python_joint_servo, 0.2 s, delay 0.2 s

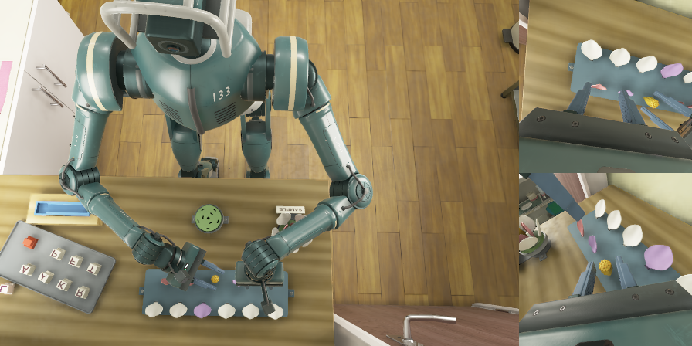R joints 44 25 -54 97 -118 52 -15, 515 36 57, 33 74 -59, 91 -41 0, 36. L joints 62 32 -54 100 -126 103 53, 525 155 107, 28 0 -96, 2 -100 0, 50. Torso joints 392. Base. Camera 489 152 1087, -26 0 -97, -3 100 0
right.servo_j([0.767, 0.431, -0.934, 1.694, -2.056, 0.909, -0.261])
right.gripper.move(0.036)
left.servo_j([1.079, 0.550, -0.943, 1.742, -2.194, 1.799, 0.923])
left.gripper.move(0.050)
torso.move(0.392)
base.move(0.000, 0.000, 0.000)

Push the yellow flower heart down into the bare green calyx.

right.gripper.move(0.012)
